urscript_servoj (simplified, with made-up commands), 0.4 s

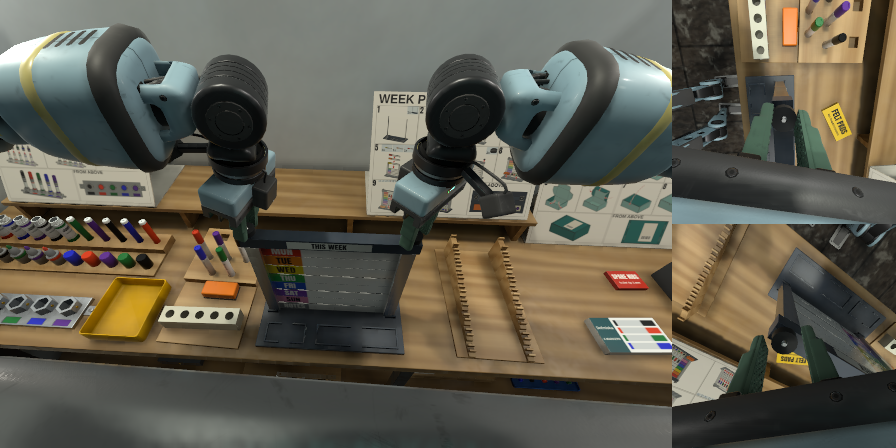R joints 108 31 -88 111 97 -93 -148, 398 -101 295, 0 1 -100, -74 68 1, 36. L joints 115 36 -97 116 96 -97 155, 394 169 295, 4 19 -98, 97 -24 0, 23. Torso joints 503. Base. Head 4 48. Camera 111 5 627, 67 5 -74, 7 -100 0
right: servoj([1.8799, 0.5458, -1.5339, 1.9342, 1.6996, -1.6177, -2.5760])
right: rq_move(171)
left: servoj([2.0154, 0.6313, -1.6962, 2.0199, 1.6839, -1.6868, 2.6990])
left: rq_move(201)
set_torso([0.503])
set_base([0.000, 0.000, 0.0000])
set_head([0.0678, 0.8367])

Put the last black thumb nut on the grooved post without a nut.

left: servoj([2.0146, 0.6313, -1.6962, 2.0210, 1.6813, -1.6864, 2.7003])
left: rq_move(171)
